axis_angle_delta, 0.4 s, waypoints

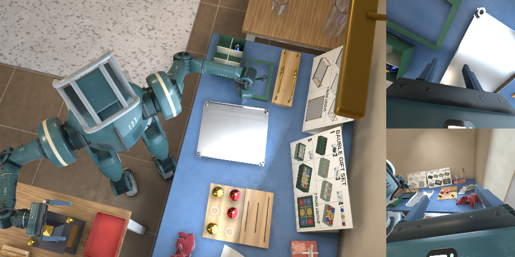R 310 -300 407, 48 88 -7, 88 -48 6, 110. L 62 590 118, 0 0 -100, 92 -39 0, 60. Base. Camera 623 63 1802, -29 14 -95, 44 90 0

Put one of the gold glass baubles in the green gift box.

right position: 0.0 0.0 -0.1
left position: 14.4 -5.1 -0.1; rotation: 0.01 -0.01 -1.00 21.0
base: 0.0 0.0 0.0
